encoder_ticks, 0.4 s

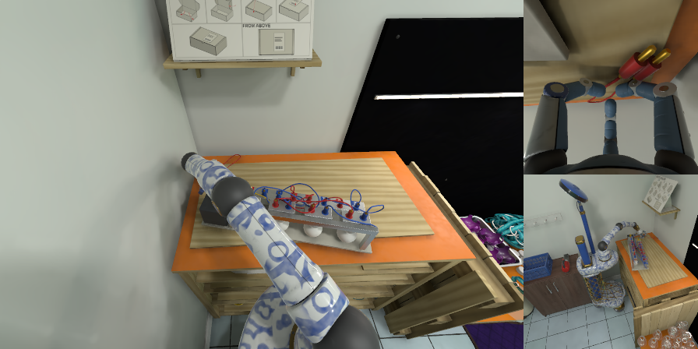R joints -38 70 -6 48 -29 43 9, 714 331 889, 55 -13 -83, 61 74 29, 17, tips 0 -17 133, 14 8 132, -15 9 132. Torso joints 571. Base. Head -3 46. Camera 21 147 1597, 70 -4 -72, -5 -100 0
1620,2841,1977,2595,1713,2538,2153,17,0,-17,133,14,8,132,-15,9,132,571,0,0,2048,2014,2569

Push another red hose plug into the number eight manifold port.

1620,2842,1976,2594,1712,2538,2153,12,0,-14,131,11,6,130,-11,7,130,571,0,0,2048,2014,2570
